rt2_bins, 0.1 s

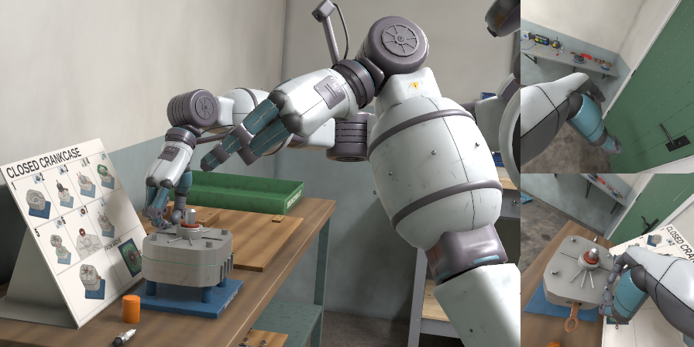R 792 28 980, 0 -1 -100, 21 98 -1, 9, tips 24 37 133, 27 80 135, 9 54 93. L 532 589 1232, 79 5 -61, 9 -100 4, 68, tips 21 2 153, 21 -118 155, 9 -54 93. Base. Camera 272 1553 1380, 21 -96 -17, -97 -23 7

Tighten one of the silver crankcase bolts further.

0 128 128 128 128 128 158 235 128 128 128 128 128 128 128 128 128 128 128 128 128 128 128 110 128 128 128 128 128 128 128 128 128 128 128 128
